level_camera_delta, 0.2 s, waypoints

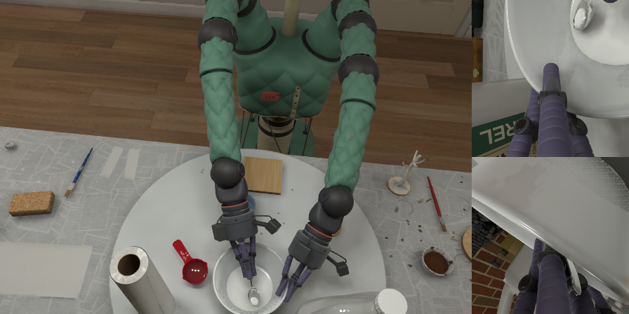R 38 886 311, 21 62 -75, 4 76 64, 8. L 119 889 265, -45 61 -65, -45 48 75, 11. Camera 966, 1 81 59, 100 -1 0

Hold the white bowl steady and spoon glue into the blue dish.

R498489501494489503499 L500501500500500500496
